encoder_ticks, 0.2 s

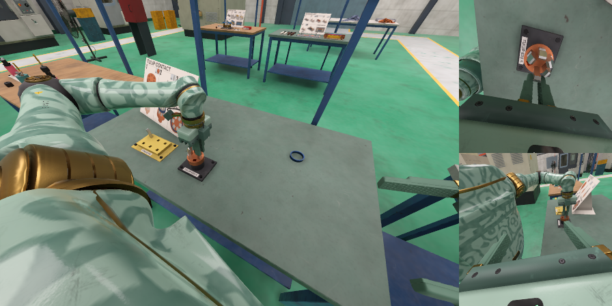R joints 44 21 -14 121 -98 110 -74, 333 -58 308, -42 89 -19, 90 44 6, 110. L joints -42 90 44 128 -126 103 109, 345 402 111, 0 0 -100, 97 24 0, 11. Torso joints 308. Camera 136 55 505, 50 48 -72, 69 -73 0
2548,2283,1889,3420,938,3300,1211,110,1571,3068,2554,3503,610,3225,3290,11,308

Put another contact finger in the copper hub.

2548,2283,1889,3420,938,3301,1211,110,1562,3072,2539,3500,610,3197,3305,0,308
